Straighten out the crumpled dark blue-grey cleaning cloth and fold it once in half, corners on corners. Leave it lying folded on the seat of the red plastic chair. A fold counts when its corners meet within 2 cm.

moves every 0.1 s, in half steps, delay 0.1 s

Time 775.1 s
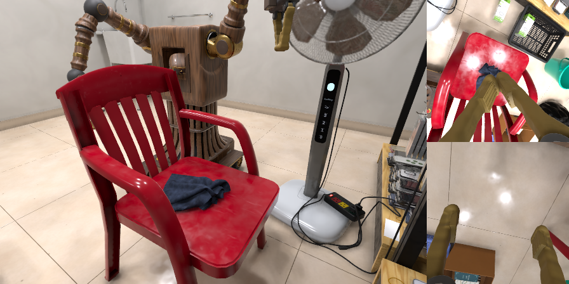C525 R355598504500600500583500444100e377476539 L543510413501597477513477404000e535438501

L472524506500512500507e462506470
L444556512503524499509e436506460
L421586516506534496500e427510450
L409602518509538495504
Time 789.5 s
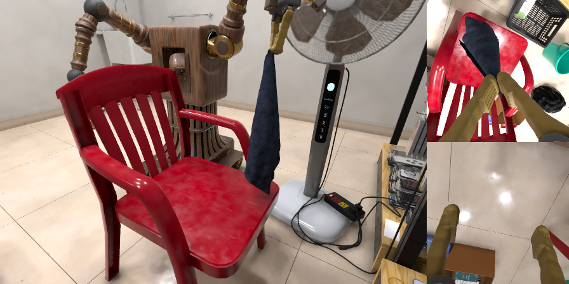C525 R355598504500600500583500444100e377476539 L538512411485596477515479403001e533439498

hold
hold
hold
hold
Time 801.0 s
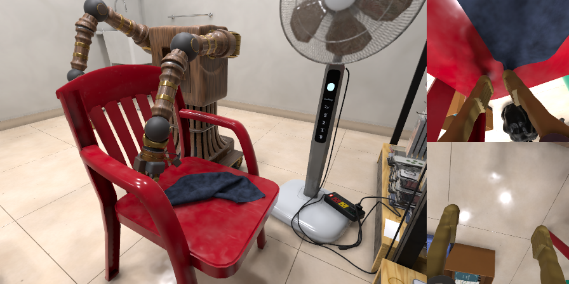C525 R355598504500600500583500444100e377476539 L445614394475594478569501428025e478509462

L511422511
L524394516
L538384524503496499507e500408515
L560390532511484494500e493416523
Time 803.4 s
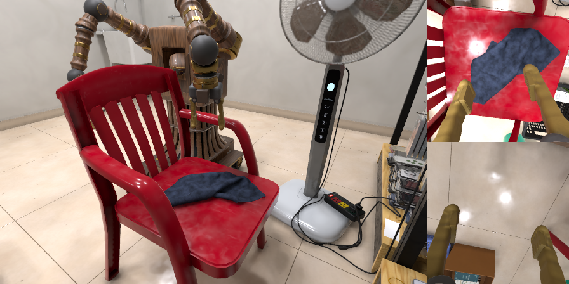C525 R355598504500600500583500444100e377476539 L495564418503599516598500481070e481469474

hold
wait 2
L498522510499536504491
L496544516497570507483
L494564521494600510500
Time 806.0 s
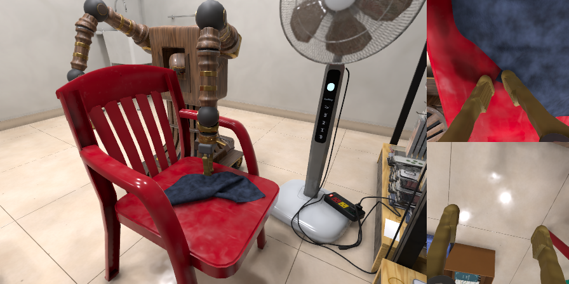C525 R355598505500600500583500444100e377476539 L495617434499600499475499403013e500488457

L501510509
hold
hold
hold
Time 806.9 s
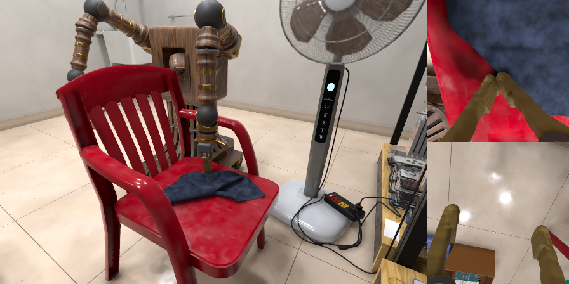C525 R355598504500600500583500444100e377476539 L494615434500600500475500403000e499486458

L489420468
L489412463
L489414463e479466522
L493436474
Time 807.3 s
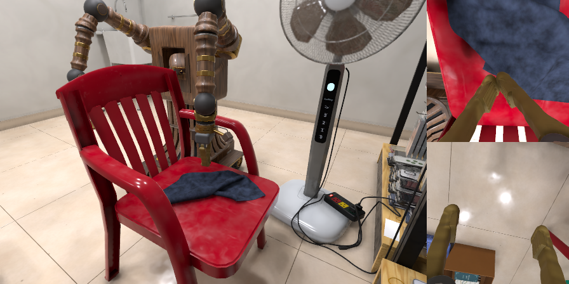C525 R355597504500600500583500444100e377476539 L492604429500600500475500403000e498478461

L497462486
hold
hold
hold
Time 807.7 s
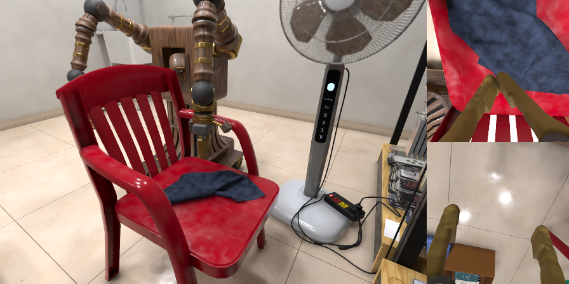C525 R355598504500600500583500444100e377476539 L491596426500600500475500403000e498473464

hold
L498522510500480500516
L495544519500460500531
L494562526500444500500
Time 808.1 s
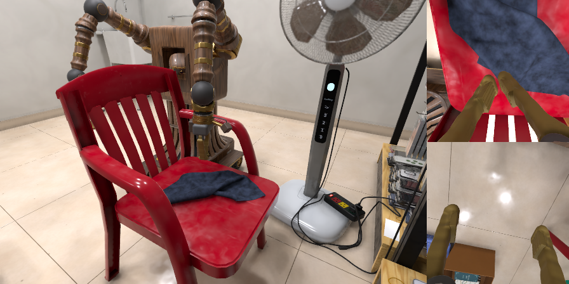C525 R355597504500600500583500444100e377476539 L491597426500600500479500402011e497473464

L494566526500440500513
L496566522500452500500
L496562516500468500500
L498558510
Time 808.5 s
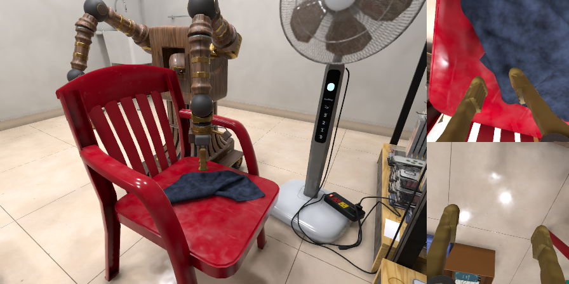C525 R355598504500600500583500444100e377476539 L490608430500600500508500400033e493481461

L500552506499492502489
L500536504
L501520503
hold
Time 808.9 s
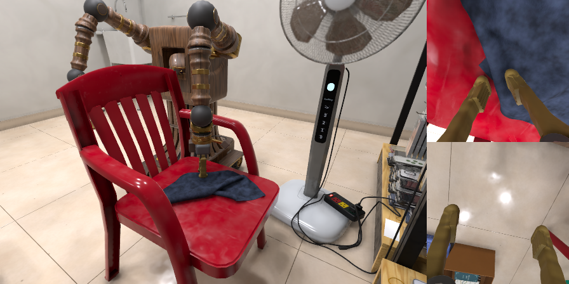C525 R355598504500600500583500444100e377476539 L489615431500600500513500401022e493488459

L503502503500500500490
hold
hold
L502498501
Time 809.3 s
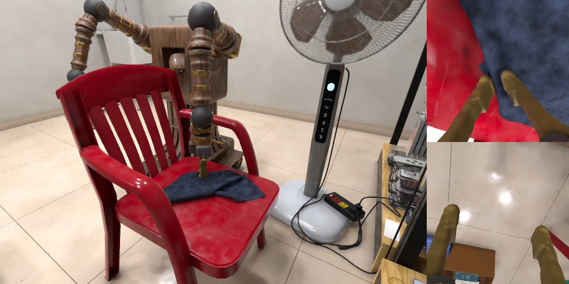C525 R355598504500600500583500444100e377476539 L490616431500600500514500401012e493489458

L502498501500502500494
L502498501498502499494
L502498501498500499495
hold
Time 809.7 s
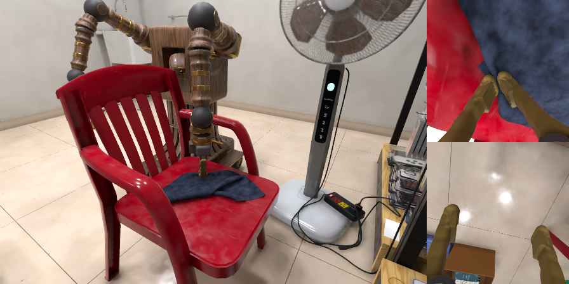C525 R355598504500600500583500444100e377476539 L490616431500600500513500401002e493489458

L501498503500500500500
hold
hold
hold
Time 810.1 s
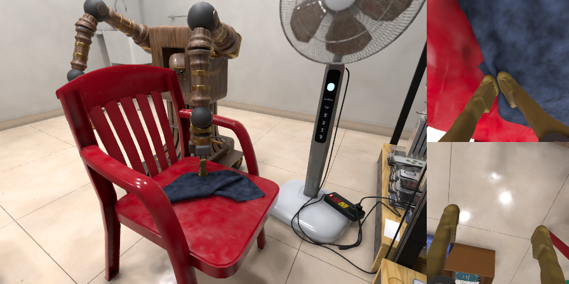C525 R355598504500600500583500444100e377476539 L490616431500600500513500401001e493489459

hold
L502498501
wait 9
L496492511502500501500
L489486523506500500500
L481484538516504502500
L476486551525506501500
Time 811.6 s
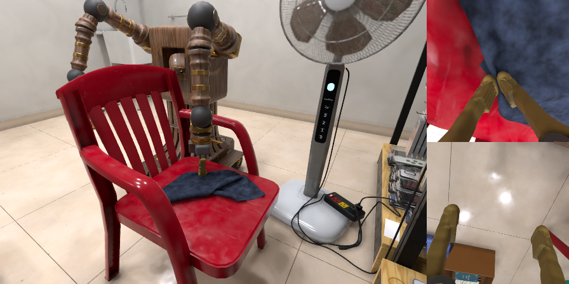C525 R355598504500600500583500444100e377476539 L489615432500600501513501401001e493488459

L471488557533508502500e470520505
L469490561535510503500e471526503
L469490563537510504500e471532502
L472492560537510504500
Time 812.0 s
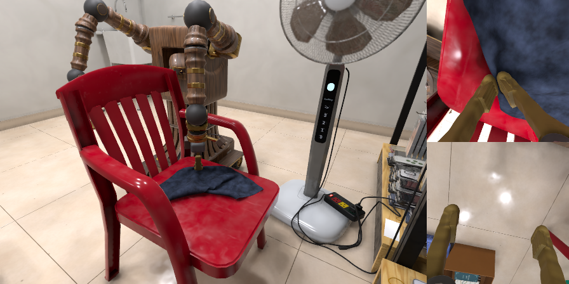C525 R355598504500600500583500444100e377476539 L485614440499599516509516402001e490488460

L479492543
L490496526516504502500
hold
hold
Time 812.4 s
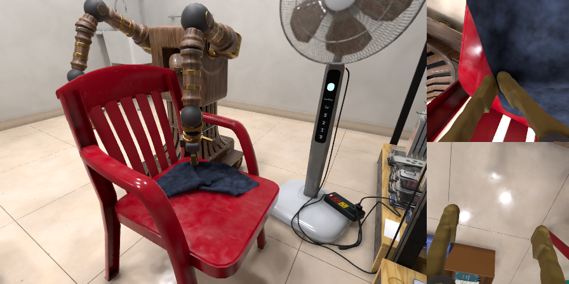C525 R355598504500600500583500444100e377476539 L481613447499595531504532405001e488489460

hold
hold
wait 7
L503466486
L508436469
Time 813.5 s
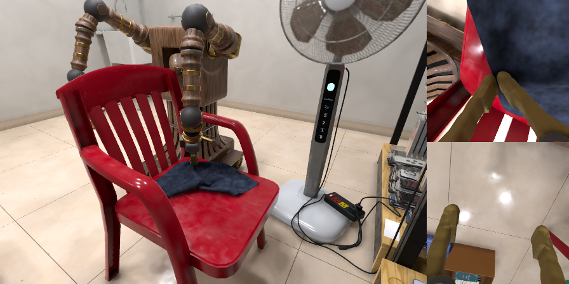C525 R355598504500600500583500444100e377476539 L481613448498594533504533406001e488490460

L509410454
L512404447
L515406441496498499500
L518412432492496499500
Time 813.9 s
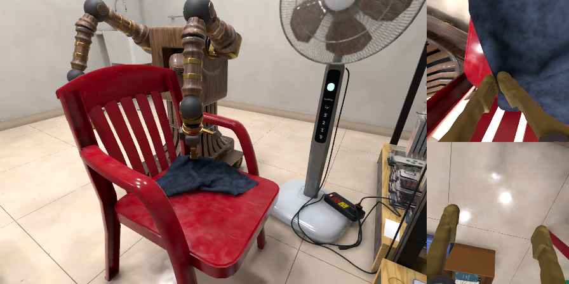C525 R355598504500600500583500444100e377476539 L482602442498595533504533406001e490482462

L519418424486494499500
L521426414480494496500
L524434406475492497500e497498501
L524442402474492496500
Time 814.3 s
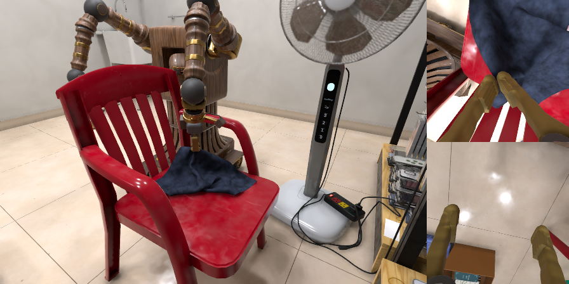C525 R355598504500600500583500444100e377476539 L484589430498596527507527404001e493475464

L526456401473490498500
L524470400471490497500
L526488401462488498500
L524506400451486498500
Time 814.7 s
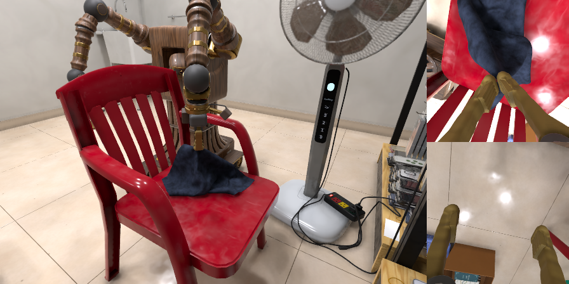C525 R355598504500600500583500444100e377476539 L488581414499599513512513402001e494474464

L524522400444484500500
L524536402440484500500
L523548408438484499500
L520554416440486500500
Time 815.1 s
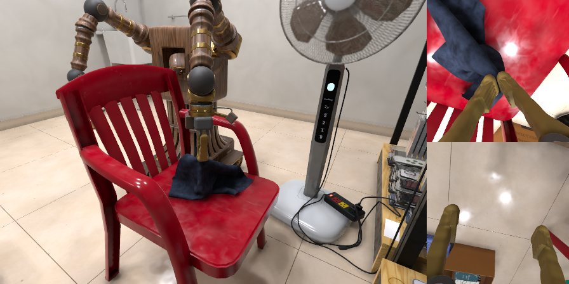C525 R355598504500600500583500444100e377476539 L492584398500599487520487403001e495476463

L520562428455488499500
L518566438
L516574448487496501500
L513580456
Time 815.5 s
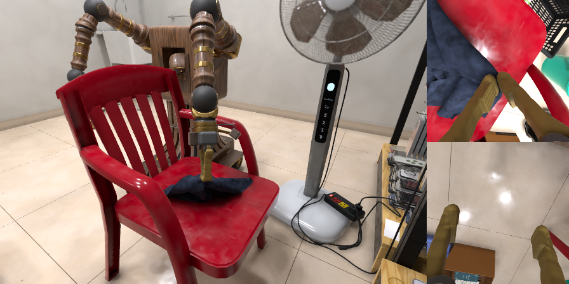C525 R355598504500600500583500444100e377476539 L494593385502592462526463411001e495485459

L513580462
L512578468497500501510
L510570474498500499507
L510558480500500500522
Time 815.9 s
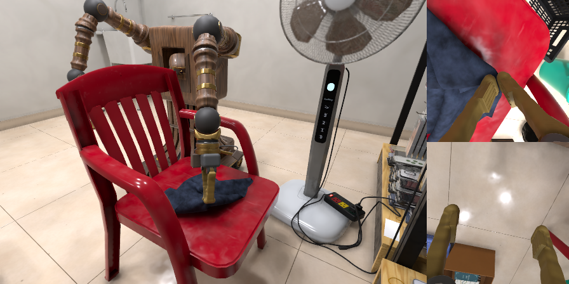C525 R355598504500600500583500444100e377476539 L496605378502592460526461412004e497500455

L509530488
L506498496
L503452508
L502416518
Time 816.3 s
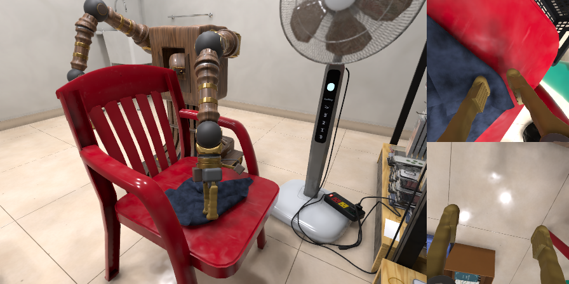C525 R355598504500600500583500444100e377476539 L497612375502592460526461412026e498508454

L500394532500496500500e474416518
L501386546504486501512
L501392567517462505500
L502396587529434507517
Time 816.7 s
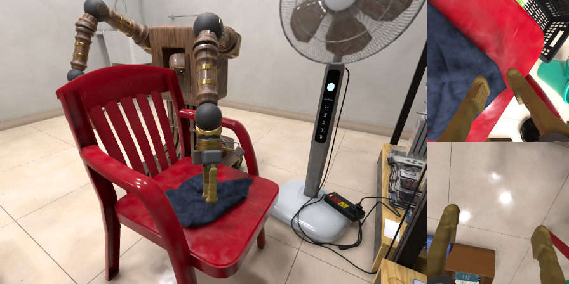C525 R355598504500600500583500444100e377476539 L497599378502592460528461412032e497493456

L501402606539414509500
L499404618541404510512
L497404623544400509500
L495406627546400509512
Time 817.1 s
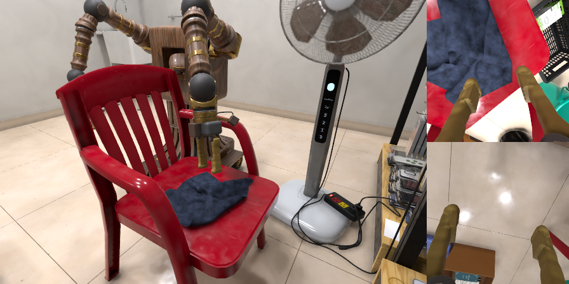C525 R355598504500600500583500444100e377476539 L497583393509597479561478424058e487480464

L494406629548400510500e468472532
L493410622545404511500e479476526
L495432590534428507500e486490514
L496460554
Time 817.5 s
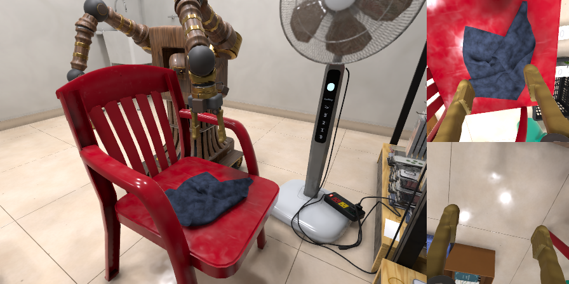C525 R355597504500600500583500444100e377476539 L496569412507600507593496463070e482471472

hold
hold
hold
hold
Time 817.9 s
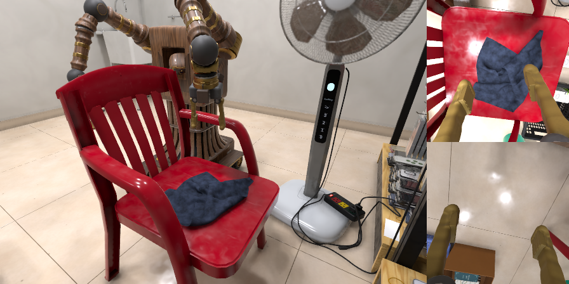C525 R355598504500600500583500444100e377476539 L495564418504599516598500481070e481468474

L496538511502498501488
L490578520502498501477
L486610529502496501500
L485622533502496501481
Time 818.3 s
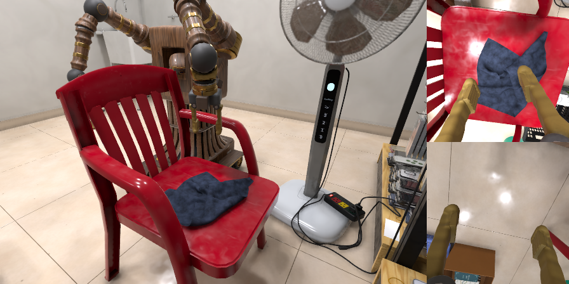C525 R355598504500600500583500444100e377476539 L494571420503598518598500481048e481471473

L486626535e479590466
L489628539500498500496
L496626543500498500500
L499622547
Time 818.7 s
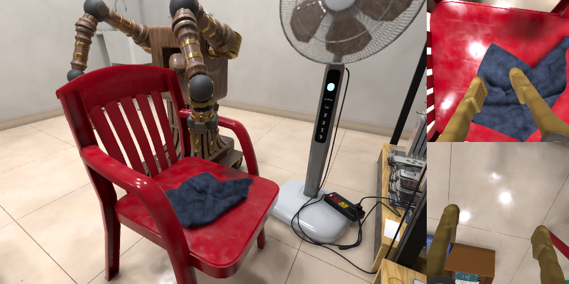C525 R355598504500600500583500444100e377476539 L492591425503598519599500483034e478481469

L503614546
L505606543
L505592532
L505576521500500500487
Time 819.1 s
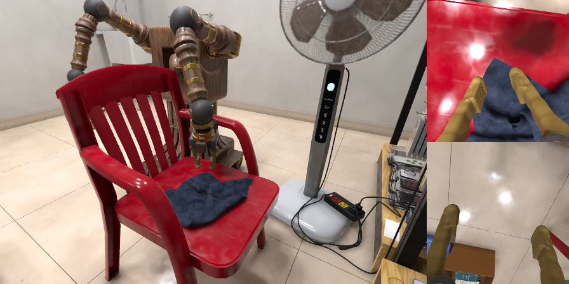C525 R355598504500600500583500444100e377476539 L492610432503598519599500483034e478491465

L504550512
L503526510500500500479
hold
L503510510500500500494
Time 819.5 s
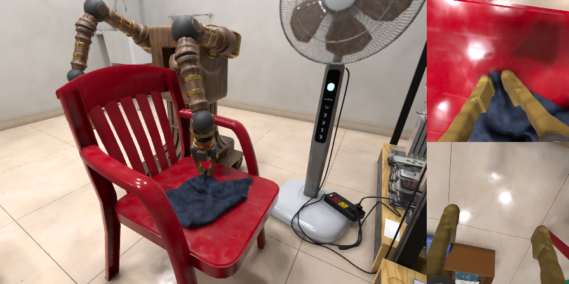C525 R355597505500600500583500444100e377476539 L492616433503598519599500483012e479497463

L502510507500500500494
L502508505500500500495
L501508503
hold
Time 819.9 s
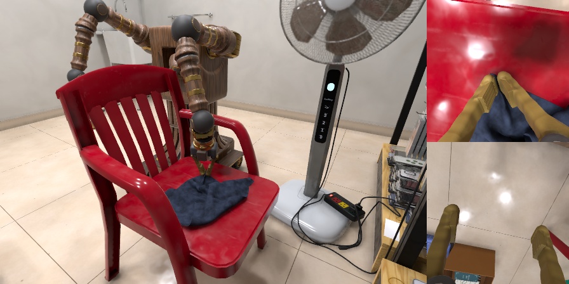C525 R355598505500600500583500444100e377476539 L492617433503598518599500483002e479497463

L502508501
hold
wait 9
L499496508
L497484514502498501500
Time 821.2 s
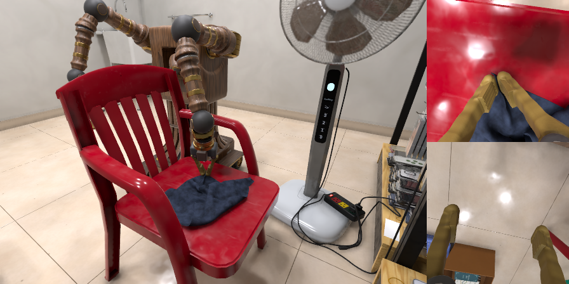C525 R355597505500600500583500444100e377476539 L492617433503598518599500483002e479497462

L490480526508494501500e479508511
L483478536517486500500e480518507
L475484548529478503500e481530505
L470490555538472502500e490542498
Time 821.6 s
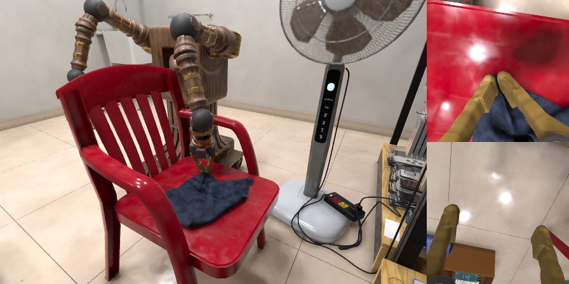C525 R355597504500600500583500444100e377476539 L491615436502598522599501486002e478496464

L468496560542468503500e499552491
L464498563543466504500
L465500561542466503500
L467502556539470505520
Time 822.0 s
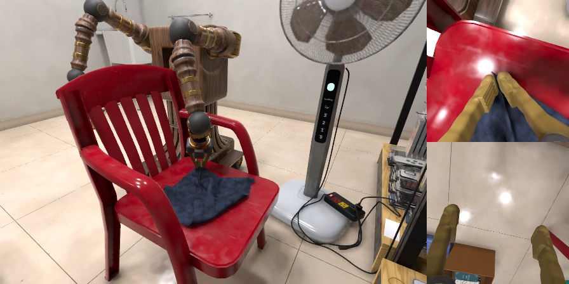C525 R355598504500600500583500444100e377476539 L486614445496591541600503503002e477499463

L478500541527478502500
L489494523516488502527
L497474501
L505452483
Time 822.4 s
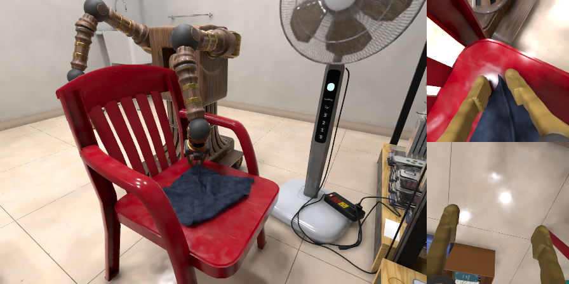C525 R355598504500600500583500444100e377476539 L482614452489583555599503517030e478503462

L511426466
L518408455497502501511
L526398444487510499500e503448510
L536394437475518499511e495438517
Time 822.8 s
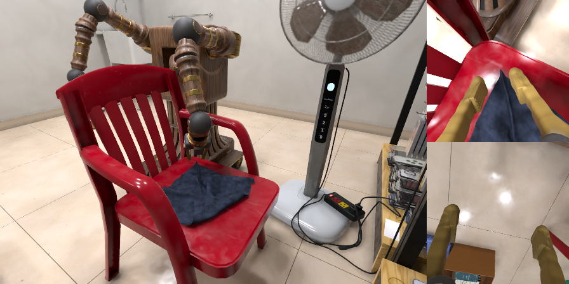C525 R355598504500600500583500444100e377476539 L483605448488582556599503517039e480497462

L542390431467524498500
L548386427463528496510
L550384423461530495500
L552384424461530495511
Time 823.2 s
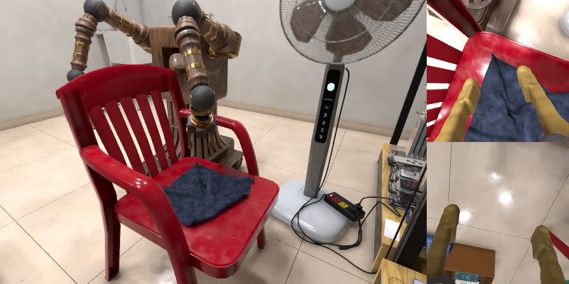C525 R355598504500600500583500444100e377476539 L489588437494590543600504506059e480483466

L552382422460530497500
L550388427462528498500e512450524
L536416447473520498500e507472516
hold
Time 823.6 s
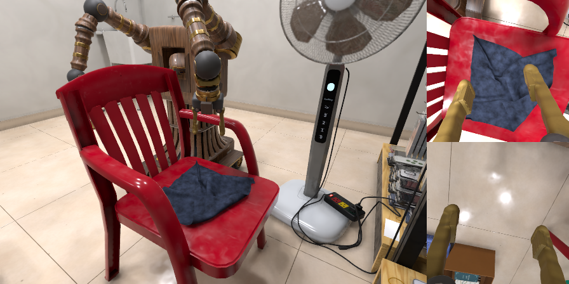C525 R355598504500600500583500444100e377476539 L496570424501597524599502489070e483470472

L511480489
hold
hold
hold
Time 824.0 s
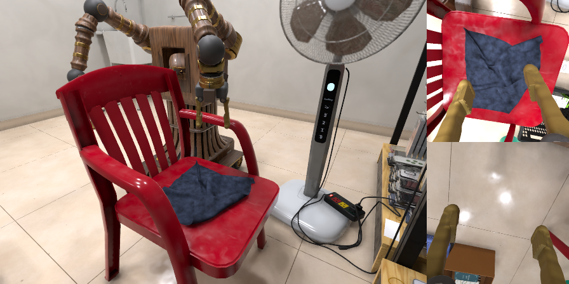C525 R355598504500600500583500444100e377476539 L499564420503598517599500484070e483467474

L487534478491522505488
L475570456483542510477
L465600437475558514500
L463610431472564517477
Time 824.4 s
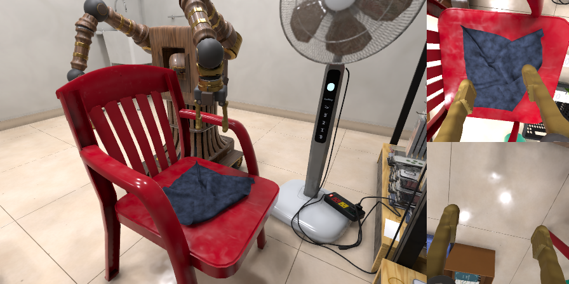C525 R355597505500600500583500444100e377476539 L497568418502599514597501475059e484469472

L460612428469568518500
L458614426469568518487
L458614426469568518500e537612439
L461608429472564517500e536618447
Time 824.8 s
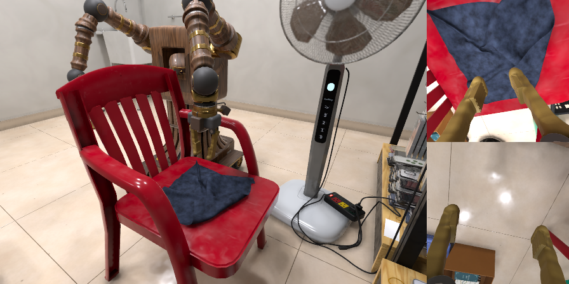C525 R355597504500600500583500444100e377476539 L491586406496600500582504443026e490478464

L475578449478548513500
hold
L495516490
hold
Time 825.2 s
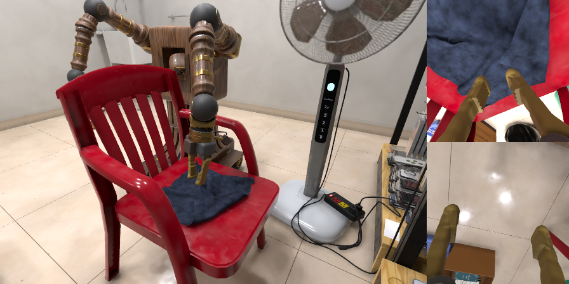C525 R355598504500600500583500444100e377476539 L486600397487599491562501422024e495490457

hold
hold
L498538499499492502500
L495576496499486502500
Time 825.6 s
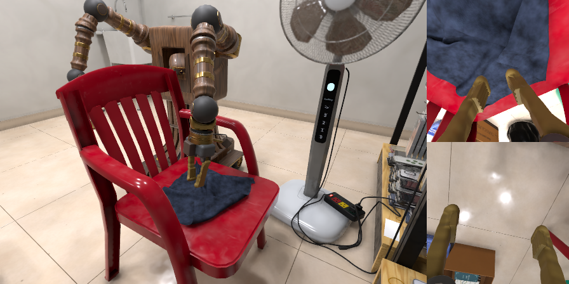C525 R355597504500600500583500444100e377476539 L486601397486599490561500421024e496491457

L495596496500486500500
L497586497500490500491
L500556500
L503530503497498501488
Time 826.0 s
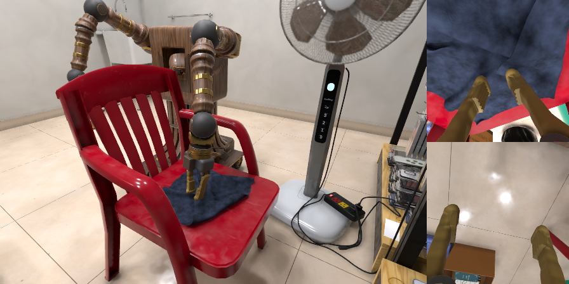C525 R355598504500600500583500444100e377476539 L485613395487599489566500425024e495502455

L504510506
L505504509500500500494
L504504506500500500494
L503502503500500500495
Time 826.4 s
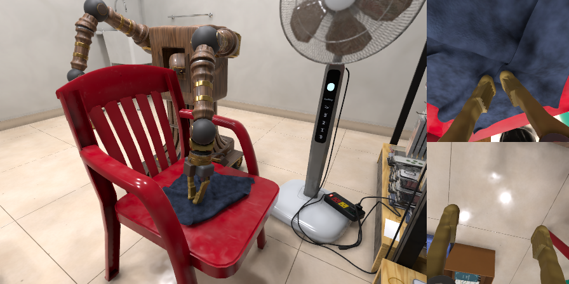C525 R355597504500600500583500444100e377476539 L485617395487598488566500425003e495505455

L501502503
L499502502
hold
hold
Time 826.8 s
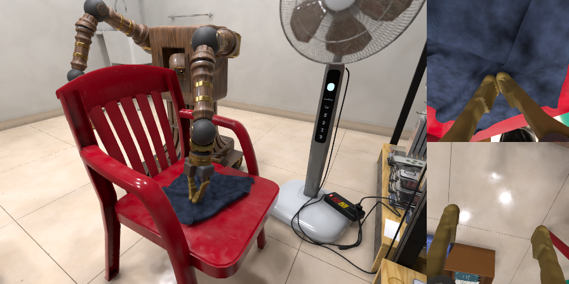C525 R355598505500600500583500444100e377476539 L485617395487598488566500425000e495505455

hold
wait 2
L502488505
L505474504
L506458500
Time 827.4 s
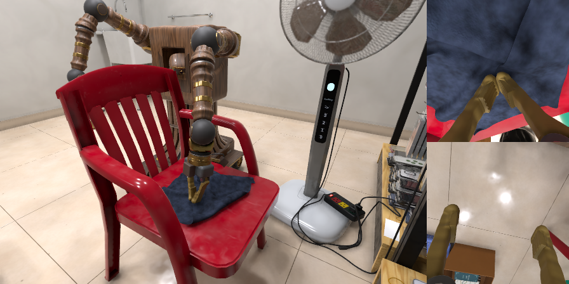C525 R355598504500600500583500444100e377476539 L485616395487598488566500425000e495505455

L510446495
L514440491
L517438490
L514450491
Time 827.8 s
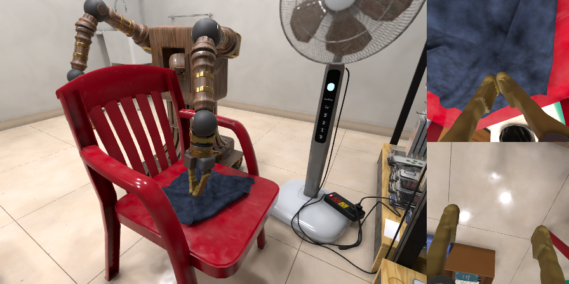C525 R355598504500600500583500444100e377476539 L486609394487598488566500425000e496500455

hold
hold
hold
hold
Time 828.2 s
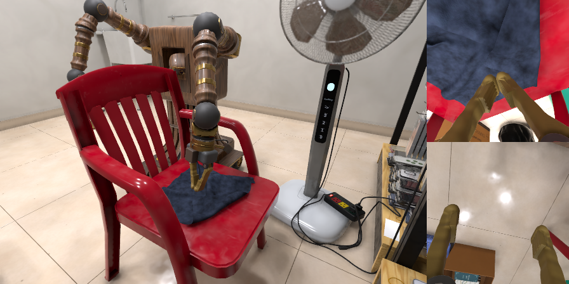C525 R355598504500600500583500444100e377476539 L487604393487598488566500425000e497496456

hold
L505502509484514487510
L508508512466530476511
L509510516453542466500
L508510518446546462504
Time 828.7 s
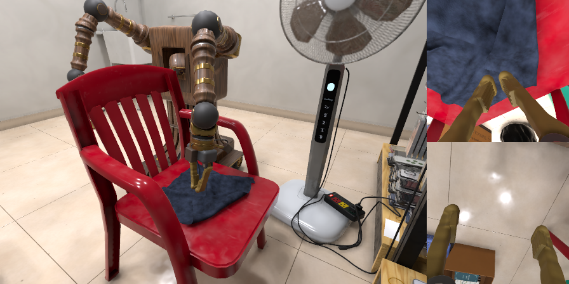C525 R355598504500600500583500444100e377476539 L488605393491598483562492422011e495494457

L510510519445548459500
L508510518445548459505
L509512516445548459500e446540511
L507512514446546462500e447554509
